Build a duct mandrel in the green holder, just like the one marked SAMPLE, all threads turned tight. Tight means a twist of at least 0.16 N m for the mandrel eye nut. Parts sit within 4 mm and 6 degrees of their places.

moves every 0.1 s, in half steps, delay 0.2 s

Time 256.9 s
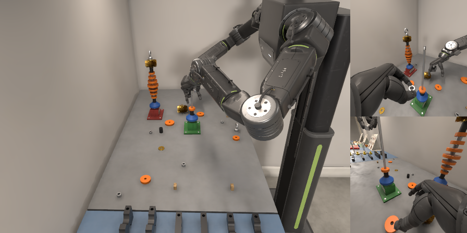C529 R519643549526582449411500454044t513500605i512578606m506537562r492534554l482532549e588574607 L514599489532582548583500444003t513472604i514449605m506462553r491464547l482465543e551578386

L474398560
R507508496 L498424567
L517450564
Rr500499500 L520474544
hold
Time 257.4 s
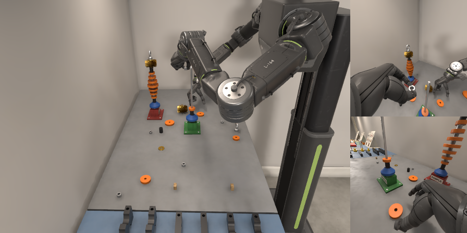C529 R523650550525582449410500456044t513500605i512578606m506537562r492534555l482533550e591575606 L507580498532582548583500444003t513472604i514449605m506462553r491464547l482465543e536571397

hold
hold
hold
hold
hold
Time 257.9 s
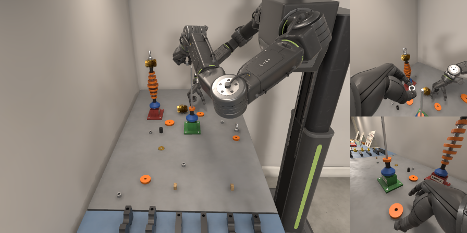C529 R523650550525582449410500456044t513500605i512578606m506537562r492533555l482533550e591576606 L509577504532582548583500444003t513472604i514449605m506462553r491464547l482465543e533570402

hold
hold
R501498497
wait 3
R506512485t500504500i501497500 L512498509
R511526474 L520500521
R516540466498500501500i500497500 L525502529
R515544469t500503500i500497500 L525506529
R512542475t500503500 L519510522
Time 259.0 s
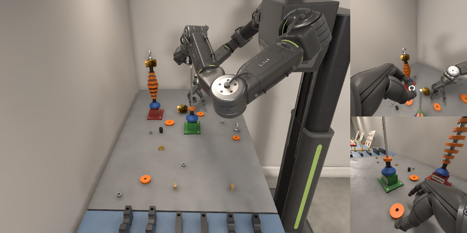C529 R524651549525582449410500456042t513502605i513576606m506537562r492533555l482533550e591577606 L510577505532582548583500444003t513472604i514449605m506462553r491464547l482465543e533571403

R508536482t500503500i500497500 L513512511
R507524487t500503500 L506512503
Rt500500499i500500499 L504510498
Rt500502500i500499500 L504508498
Rt500507500i500493500m500500499r500501499l500500499 L503508496
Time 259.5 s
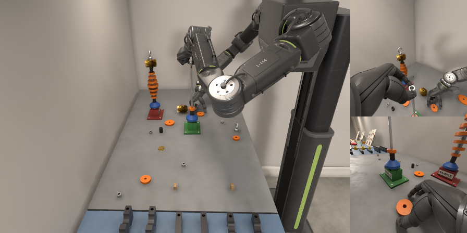C529 R526660544525582448410500456035t513507605i513571606m506537562r492533555l482533550e591583602 L513579510532582548583500444003t513472604i514449605m506462553r491464547l482465543e532573406

Rt499500500i499500500m500500501r500501500l501500500
Ri500502500r500500501
Rt499497500l500500501 L502500499
Rt499497500
hold
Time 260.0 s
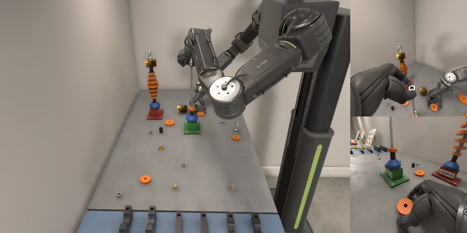C529 R526660544525582448410500456031t513509604i513570606m506537562r492534555l483533550e591583602 L513581509532582548583500444003t513472604i514449605m506462553r491464547l482465543e533573406

hold
Rt500505500i500496500 L502524499
R502498499503498501500 L501552497
Ri500496500 L501586497
Rt500504500i500495500 L503608496
R502498499500500500500t500504500i500495500 L503620496
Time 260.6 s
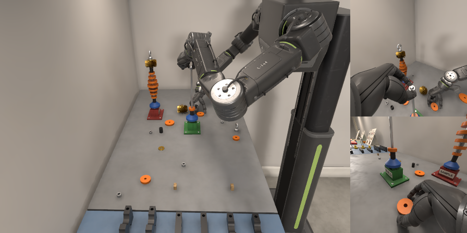C529 R526660544525582449410500456029t513511604i513568606m506537563r492534556l482533550e591583602 L513586510532582548583500444004t513472604i514449605m506462553r491464547l482465543e534575406

Ri500495500 L504628498
Rt500504500i500494500 L504630498
Rt500503499i500496499m500500499r500500499 L504630498e535540501
Rt500508499i501492498m500500498r500500498l500500498 L504622498
Rt500512498i501488497m500500497r500500497 L503610496
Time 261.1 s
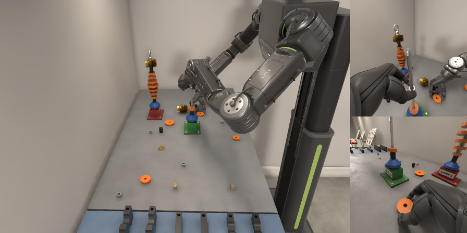C529 R526660544525582449410500456023t513514605i513563606m506537563r492534556l482533550e591583602 L513610510532582548583500444004t513472604i514450605m506462553r491464547l482465543e542585405

Rm500500497l501500498 L503590496
Rt501513498i501488498m500500497r500500498l501501498 L503568496
Rm500500497r500500498 L504542498
Rr500500498l500500498
Rm500500497r500500498l500500498
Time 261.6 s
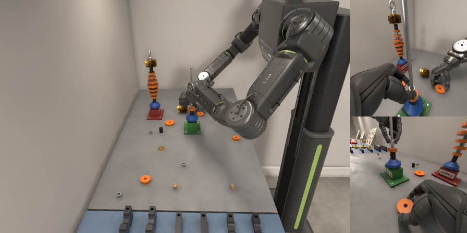C529 R526660544525582449410500456022t513515604i512562605m506537558r492534552l483534547e591583602 L513630510532582548583500444004t513472604i514450605m506462553r491464547l482465543e547591405

hold
Rm500500498r500500498l500500498
Rm500500498r500500498
R501496497 Lt502491497i501509497
R501474497 Lt500497499i500503499
R501448497m500501499r500501499l500501499e496462525 Lt500501500i500499500
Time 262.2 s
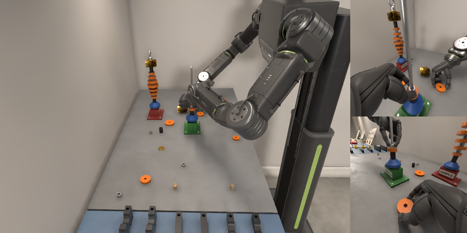C529 R526660544525582449410500456022t513515604i512562605m506537554r492534549l482534544e591583602 L513631510532582548583500444004t513472604i514450605m506462553r491464547l482465543e548592406

R496414497e494442535 L501498497t500501500i500499500
R490390494e492428539 L497498490t500502500i500498500
R481372490 L484496470t500502500i500498500
R471364484r499501499l500501499 L468494447t500505500i500495500m500500501r500501501l500500501
R463360479 L456494415t500510500i500490500m500501505r500502503l501502502
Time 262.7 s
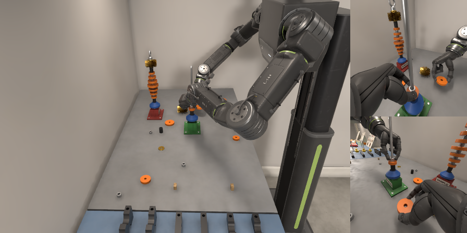C529 R525646544525582449410500456022t513515604i512562605m506538553r492534548l482535543e590575607 L513631509532582548583500444007t514474605i513447605m506462553r491464547l482465543e548592406

R459360475 L448496389t499511500i499488500m500500505r500501505l500501504
R456360474 L451504369m500500505l500501503
R456360474 L459512358m499500505r500500502
R457360476 L468520354500500500500t500502500i500499500r500500502l500500501
R457360476 L472524353l500500501
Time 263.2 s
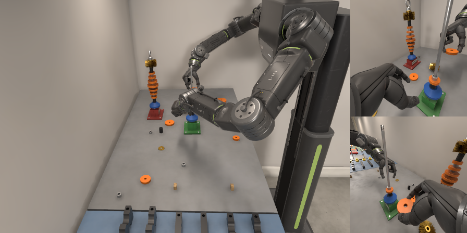C529 R517619540525582449410500456022t513515604i512562605m506538553r491535547l482536542e587563611 L504631490532582548583500444025t513486605i513434605m506463559r491466552l482467547e548584395

R456360474 L474526352r500500502l501500501
R459362468 L477528353r500500502l501500501
R470372453 L477528353l500500501
R487386439 L478530355r500500502l500500501
R505416429e450494484 L482536359m500500501l500500501
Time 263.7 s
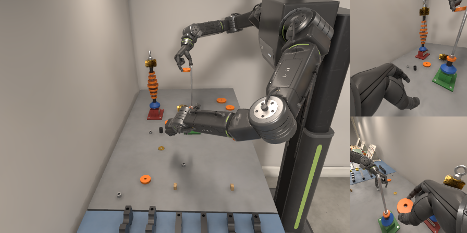C529 R508591534525582449410500456022t513515604i512562605m506538553r491535547l482536542e580559611 L498637461532582548583500444026t513487605i513434605m505463562r491466554l482467548e556578381

R517446431e461494487 L486544371
R519472451 L497554408l501500501
L506558449
L510546481497500499500
R504498498
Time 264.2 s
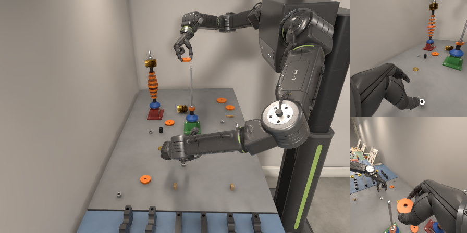C529 R508578523525582449410500456022t513515604i512562605m506538553r491535547l482536542e570558608 L495644437532582548583500444026t513487605i513434605m505463563r491466556l482467550e562578378

hold
hold
hold
hold
L503498501
hold
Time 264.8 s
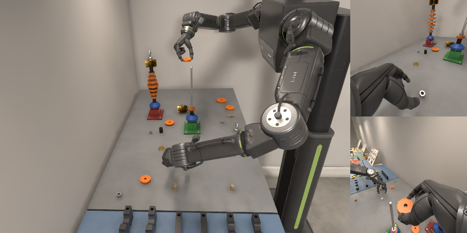C529 R509577521525582449410500456022t513515604i512562605m506538553r491535547l482536542e570558607 L496650434532582547583499444026t513487605i513434605m505463563r491466556l482467550e563581379

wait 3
R511500478 L510512510501500502500t500495500i500505500e497504504
R520500457 L519526522
R526502443 L523538529t500495500i500505500
R526504443 L523544529t500498500
R520508457 L518542524t500494499i500507499m500500499r500500498l500500499
R513510477 L513536516t500499500i500502500m501500500r500500499l500501500
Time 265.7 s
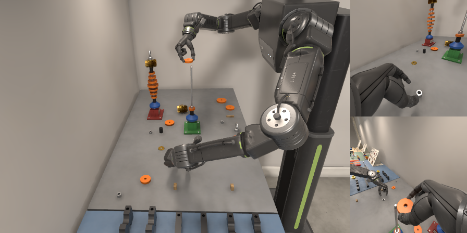C529 R511578516525582449410500456022t513515604i512562605m506538553r491535547l482536542e568559606 L498653437532582547583500444020t513483605i513438606m505463563r491466556l482467550e563582380

R507512492 L508524511500500500500t500495499i500506499m500500499l500500499
R504510498 Lt500501500i500498500m500500501r500500501l500500501
R502510499 L504504503i500498500
R502508499
R503506501
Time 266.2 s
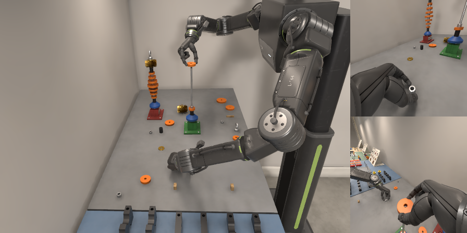C529 R513580511525582449410500456022t513515604i512562605m506538553r491535547l482536542e565561604 L500660440532582548583500444012t513478604i513444605m505463562r492466555l482467549e563586383

hold
hold
hold
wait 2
L500498500
hold
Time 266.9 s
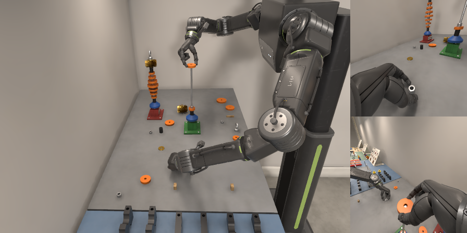C529 R513581511525582449410500456022t513515604i512562605m506538553r491535547l482536542e566561604 L500660440532582548583500444016t513480604i513441605m505463563r491466556l482467550e564586383

L499498503
L501498502
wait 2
R502530499 Lt500496500i500504500
R503564501
R503602501 Lt500496500i500504500
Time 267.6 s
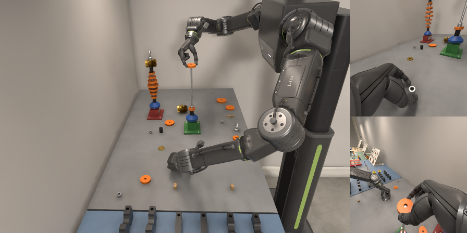C529 R513581511525582449410500456022t513515604i512562605m506538553r491535547l482536542e566561604 L500660441532582548583500444016t513480604i513441605m505463563r491466556l482467550e563586383

R503624501 Lt500496500i500504500
R504640500 Li500504500
R504646500 Lt500497500i500504500
R504644500 Lt499497500i500505500
R504634500 Lt499500500i500501500
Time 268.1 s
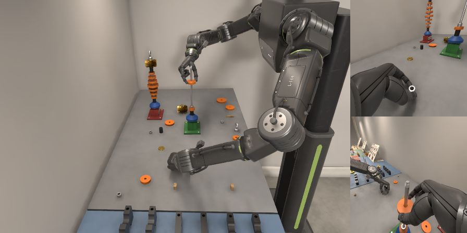C529 R513600511526582449410500456022t513515604i512562605m506538553r491535547l482536542e569569603 L500660440532582548583500444007t513475604i513447605m505463563r491466556l482467550e563586383

R503610501 Lt500495499i500505498m500500499r500500499l500500499
R503584501 Lt501491497i501509496m500500497r500500497l500500498
R503550501 Lt502490497i502510497l501500498
R503526501 Lt501489497m500500497l501500498
Re497498499 Lt500497499m500500497r500500498l501499498
